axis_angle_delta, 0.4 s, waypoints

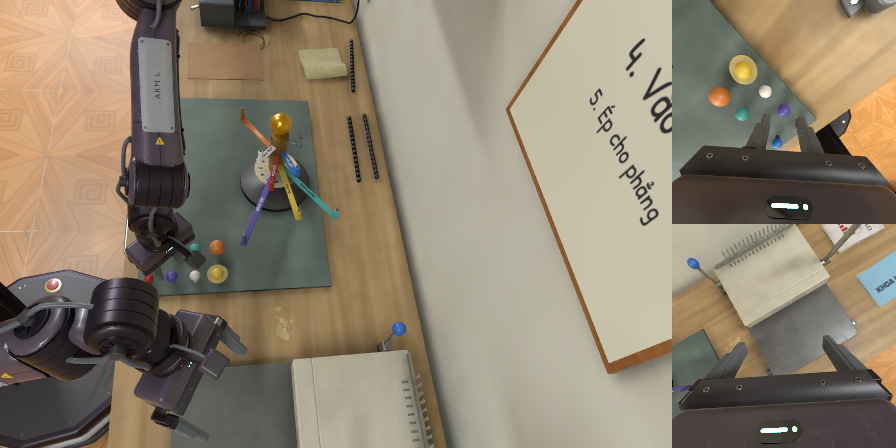R 596 -126 281, 47 -5 -88, -10 -99 0, 110. L 406 104 82, 0 0 -100, -46 -89 0, 37. Base. Camera 672 -252 984, 3 52 -85, 96 22 16

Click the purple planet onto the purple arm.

right position: 0.0 0.0 0.0; rotation: -0.95 -0.30 -0.03 0.1
left position: 0.1 0.1 -4.8
base: 0.0 0.0 0.0
